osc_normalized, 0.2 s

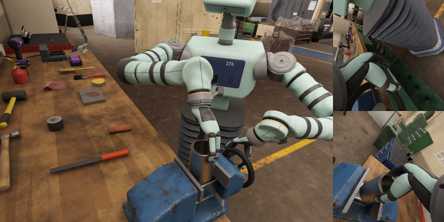R 568 2 1086, 6 -2 -100, 86 50 4, 58, tips 15 1 105, 18 71 106, 4 72 106. L 387 111 918, 33 -11 -94, 70 70 17, 56, tips 13 -5 105, 18 -73 106, 3 -74 105. Camera 980 6 1430, -83 -23 -50, -28 96 4

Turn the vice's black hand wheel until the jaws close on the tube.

[0.002, -0.003, -0.083, 0.000, 0.000, 0.000, -0.07, 0.000, 0.000, 0.000, 0.000, 0.000, 0.000, 0.000, 0.000, 0.000, 0.048, -0.033, -0.033, 0.000, 0.000, 0.000, -0.24, 0.000, 0.014, -0.001, 0.000, -0.021, -0.007, 0.000, -0.022, 0.000]
